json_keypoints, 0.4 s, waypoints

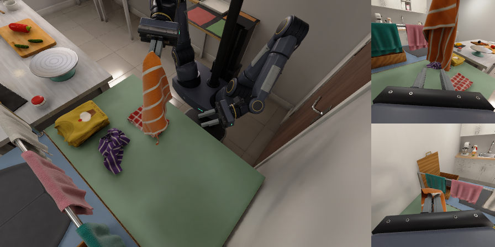R 511 50 1403, 79 51 -34, 54 -84 0, 3. L 396 194 1119, 78 -57 -25, -59 -81 0, 35. Base. Camera 773 366 1747, -43 -29 -86, -65 75 7
{"right": {"points": [416.0, -10.9, 1444.6, 504.9, 59.4, 1403.5, 517.2, 40.3, 1403.5]}, "left": {"points": [302.6, 263.0, 1148.9, 380.1, 172.4, 1118.6, 412.4, 216.5, 1118.5]}, "base": [0.0, 0.0, 0.000]}

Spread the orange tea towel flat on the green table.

{"right": {"points": [416.8, 2.2, 1444.6, 513.6, 61.5, 1403.7, 524.5, 38.2, 1403.7]}, "left": {"points": [300.2, 239.5, 1163.8, 382.9, 152.9, 1135.4, 412.8, 198.7, 1135.5]}, "base": [-0.1, -0.1, 0.000]}
